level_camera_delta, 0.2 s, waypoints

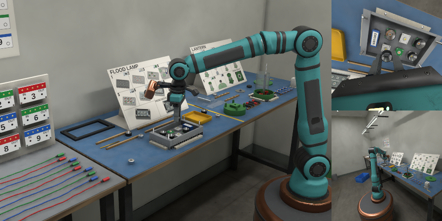R 55 647 1600, 0 100 0, -25 0 -97, 29. Base. Camera 730, 0 36 93, 100 -1 0

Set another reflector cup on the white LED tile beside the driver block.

R505515502500501499471 B500500500
